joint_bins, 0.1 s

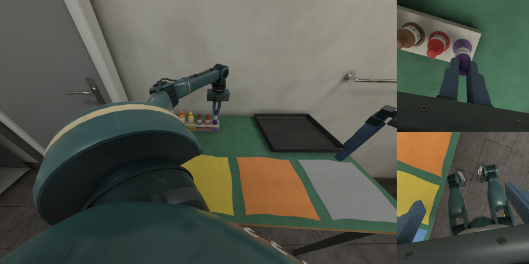R joints 118 13 -84 97 -61 98 -93, 352 15 349, 0 0 -100, 0 -100 0, 110. L joints 65 66 -55 60 75 -95 51, 473 576 120, 0 0 -100, 87 -49 -1, 12. Torso joints 385. Base. Head 60 41. Camera 71 73 520, 37 65 -66, 87 -50 0

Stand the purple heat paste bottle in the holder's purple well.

128 128 128 128 128 128 128 255 127 128 128 129 128 129 128 0 128 128 128 128 128 128
